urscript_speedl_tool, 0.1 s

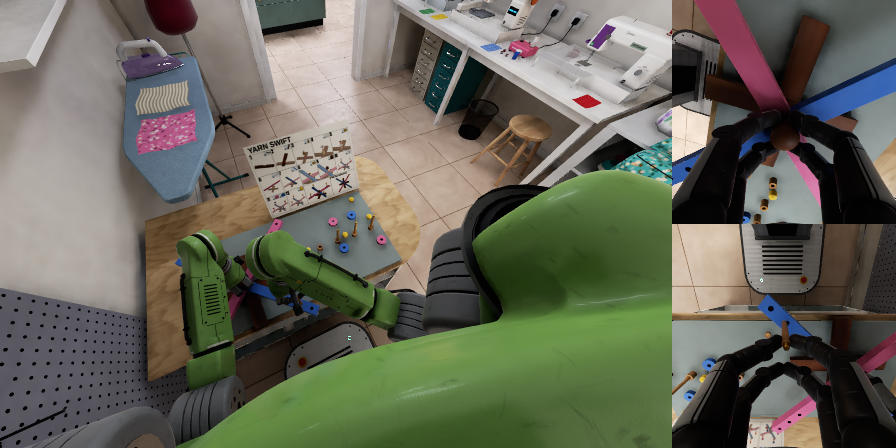R -113 631 160, 0 100 0, -90 0 -44, 4, tips 18 -7 146, 18 12 146, -18 4 146, -18 -6 146. L -301 713 207, 1 100 0, -69 0 73, 8, tips 18 13 147, 18 -11 146, -18 -9 145, -18 9 146. Base. Camera 817, 0 86 51, 100 0 0

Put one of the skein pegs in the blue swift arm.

speedl(in_tool([-0.009, 0.010, 0.023, -0.08, -0.03, 0.00]), a=5) # right
rq_move(255) # right
set_thumb([0.000, 0.000, 0.000]) # right
set_index([0.000, 0.000, 0.000]) # right
set_middle([0.000, 0.000, 0.000]) # right
set_ring([0.000, 0.000, 0.000]) # right
speedl(in_tool([0.000, 0.000, 0.000, 0.00, 0.00, 0.00]), a=5) # left
rq_move(255) # left
set_thumb([0.000, 0.000, 0.000]) # left
set_index([0.000, -0.022, 0.009]) # left
set_middle([0.000, -0.016, 0.010]) # left
set_ring([0.000, 0.016, 0.001]) # left
set_base([0.000, 0.000, 0.00])
